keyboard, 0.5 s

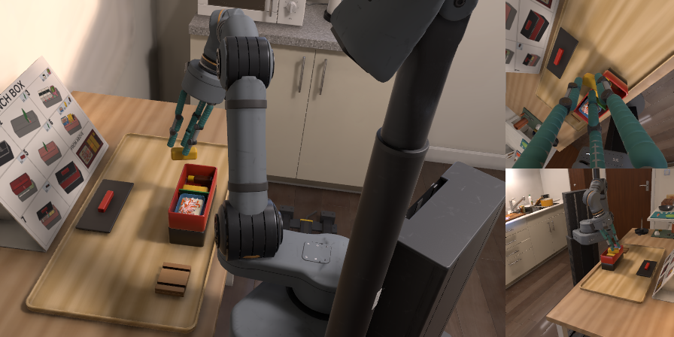R -120 687 1008, -33 93 -13, 30 24 92, 31. Base. Camera 1672, 4 59 80, 100 -7 0

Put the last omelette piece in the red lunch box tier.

> d31 f10 s27 k1 e14 x3
